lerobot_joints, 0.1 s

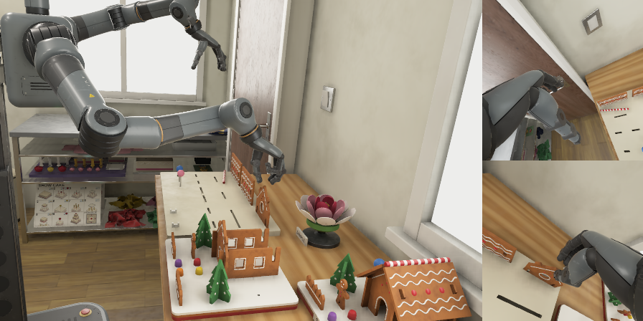R joints 12 54 -15 98 34 -64 38, 606 -426 147, 0 0 -100, 97 -25 0, 20, tips 17 29 124, 25 65 124, 6 65 125, -13 40 66. L joints 98 54 -70 88 -104 80 -124, 606 36 428, 0 0 -100, -100 0 0, 96, tips 17 13 122, 29 -106 123, 6 -107 125, -18 -107 121. Torso joints 770. Base. Camera 28 -1312 513, 46 84 -29, 88 -46 8
{"right_j1.pos": 12.4, "right_j2.pos": 54.0, "right_j3.pos": -14.5, "right_j4.pos": 98.2, "right_j5.pos": 34.1, "right_j6.pos": -64.0, "right_j7.pos": 37.7, "right_grip.pos": 21, "right_thumb_x.pos": 16.7, "right_thumb_y.pos": 28.7, "right_thumb_z.pos": 123.5, "right_index_x.pos": 25.1, "right_index_y.pos": 64.7, "right_index_z.pos": 124.4, "right_middle_x.pos": 5.6, "right_middle_y.pos": 65.0, "right_middle_z.pos": 124.5, "right_ring_x.pos": -13.1, "right_ring_y.pos": 39.9, "right_ring_z.pos": 66.5, "left_j1.pos": 98.0, "left_j2.pos": 54.4, "left_j3.pos": -70.3, "left_j4.pos": 88.0, "left_j5.pos": -104.1, "left_j6.pos": 79.6, "left_j7.pos": -123.6, "left_grip.pos": 100, "left_thumb_x.pos": 16.9, "left_thumb_y.pos": 12.6, "left_thumb_z.pos": 122.0, "left_index_x.pos": 29.1, "left_index_y.pos": -106.0, "left_index_z.pos": 123.5, "left_middle_x.pos": 5.6, "left_middle_y.pos": -106.9, "left_middle_z.pos": 124.6, "left_ring_x.pos": -18.0, "left_ring_y.pos": -107.0, "left_ring_z.pos": 121.0, "t1.pos": 769.8, "forward.pos": 0.0, "left.pos": 0.0, "turn_left.pos": 0.0}

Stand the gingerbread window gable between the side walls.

{"right_j1.pos": 12.2, "right_j2.pos": 53.4, "right_j3.pos": -15.0, "right_j4.pos": 97.3, "right_j5.pos": 33.4, "right_j6.pos": -63.0, "right_j7.pos": 37.7, "right_grip.pos": 21, "right_thumb_x.pos": 16.8, "right_thumb_y.pos": 28.5, "right_thumb_z.pos": 123.6, "right_index_x.pos": 25.5, "right_index_y.pos": 63.9, "right_index_z.pos": 124.5, "right_middle_x.pos": 5.6, "right_middle_y.pos": 65.1, "right_middle_z.pos": 124.5, "right_ring_x.pos": -13.3, "right_ring_y.pos": 39.9, "right_ring_z.pos": 66.1, "left_j1.pos": 98.0, "left_j2.pos": 54.4, "left_j3.pos": -70.3, "left_j4.pos": 87.9, "left_j5.pos": -104.2, "left_j6.pos": 79.6, "left_j7.pos": -123.6, "left_grip.pos": 100, "left_thumb_x.pos": 16.8, "left_thumb_y.pos": 12.6, "left_thumb_z.pos": 122.0, "left_index_x.pos": 29.1, "left_index_y.pos": -106.0, "left_index_z.pos": 123.5, "left_middle_x.pos": 5.6, "left_middle_y.pos": -106.9, "left_middle_z.pos": 124.6, "left_ring_x.pos": -18.0, "left_ring_y.pos": -107.0, "left_ring_z.pos": 121.0, "t1.pos": 769.8, "forward.pos": 0.0, "left.pos": 0.0, "turn_left.pos": 0.0}
